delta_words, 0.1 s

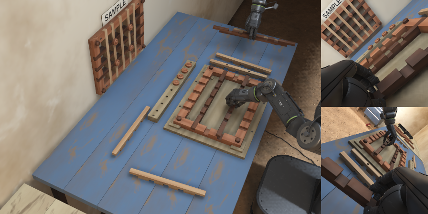R 465 996 1490, 0 100 0, -39 0 -92, 13, tips 12 25 104, 21 50 106, 5 51 105, -9 36 47, -18 35 43. L 320 1060 1080, -19 97 11, 87 22 -44, 13, tips 13 -25 104, 21 -52 106, 5 -51 106, -9 -36 47, -18 -35 42. Base. Camera 1102, 1 71 71, 100 -1 0

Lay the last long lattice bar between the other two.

R right 0 tipaway 0 close 13t502513496i498493498m500495498r500500500l500500500 L right 5 down 2 near 2 tipaway 0 close 13t500487496i499505499m500507498r500500500l500500500 B500500500
